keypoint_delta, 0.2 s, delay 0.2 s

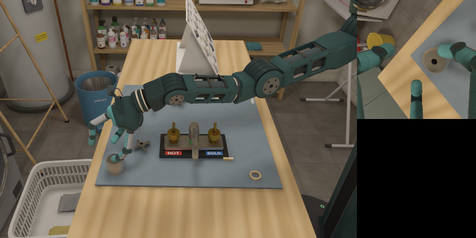R -188 577 651, -51 86 -9, 84 52 15, 67, tips 0 -42 153, 36 21 153, -36 21 152. Base. Camera 680, 0 60 80, 100 -1 0

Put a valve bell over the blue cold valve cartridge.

R500512500496498499504502500t500500500i500500500m500500500 B500500500
